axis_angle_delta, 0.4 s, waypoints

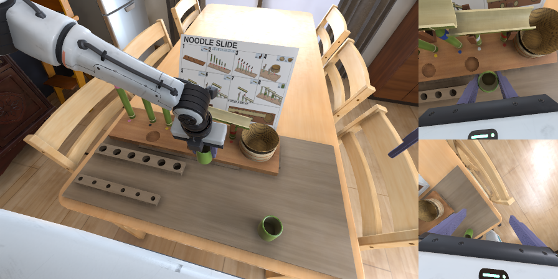R 389 -342 972, 0 0 -100, -72 -70 0, 128. L 463 113 793, 26 -1 -97, -2 -100 1, 50. Base. Head 14 52. Camera 143 18 1279, 60 15 -79, 24 -97 0

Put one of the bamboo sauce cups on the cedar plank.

right position: 0.0 0.0 0.0; rotation: -0.99 0.07 -0.10 0.1
left position: 4.0 14.3 0.8; rotation: 0.94 0.14 0.30 0.3; gripper: 4.0
base: 0.0 0.0 0.0
head: 0.1 -0.1
